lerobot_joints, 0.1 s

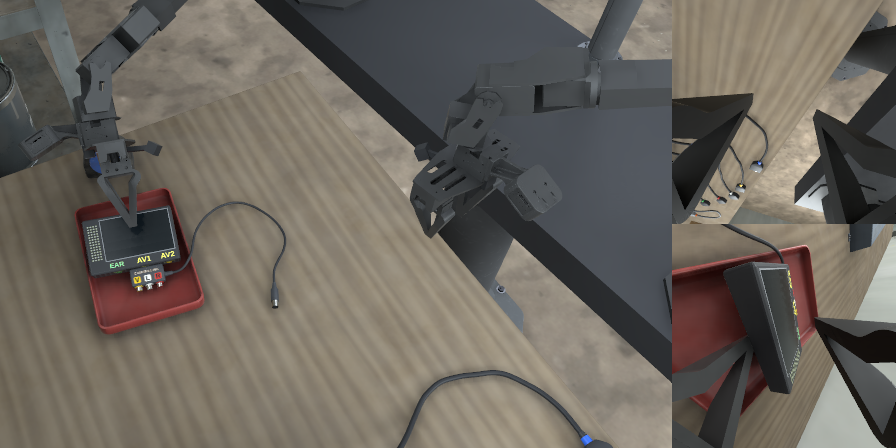R joints 19 61 40 47 54 17, 665 -135 63, 25 71 -66, 20 63 75, 58. L joints 48 16 90 -6 74 145, 362 163 149, 9 6 -99, -99 -8 -9, 58. Camera 827 459 827, -41 -44 -80, -79 61 6
{"right_j1.pos": 19.0, "right_j2.pos": 60.7, "right_j3.pos": 40.5, "right_j4.pos": 46.7, "right_j5.pos": 53.9, "right_j6.pos": 17.1, "right_grip.pos": 88, "left_j1.pos": 48.3, "left_j2.pos": 15.8, "left_j3.pos": 89.7, "left_j4.pos": -6.2, "left_j5.pos": 73.8, "left_j6.pos": 144.6, "left_grip.pos": 88}

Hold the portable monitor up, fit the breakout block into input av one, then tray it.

{"right_j1.pos": 19.7, "right_j2.pos": 61.1, "right_j3.pos": 38.6, "right_j4.pos": 40.4, "right_j5.pos": 55.5, "right_j6.pos": 21.7, "right_grip.pos": 100, "left_j1.pos": 48.3, "left_j2.pos": 15.8, "left_j3.pos": 89.7, "left_j4.pos": -6.2, "left_j5.pos": 73.8, "left_j6.pos": 144.6, "left_grip.pos": 88}
